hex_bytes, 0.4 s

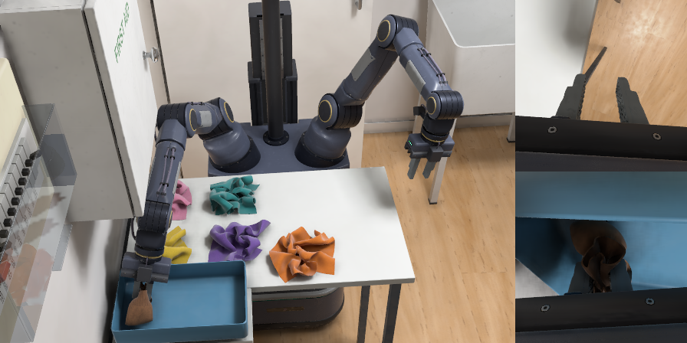R -347 1263 960, -23 85 -47, 97 25 -3, 14. L 370 1169 1288, -17 99 -1, 96 17 21, 34. Base. Camera 2169, -3 66 75, 100 5 0

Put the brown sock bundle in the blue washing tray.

8067F3812800800800E27800800800800800800B16800800800
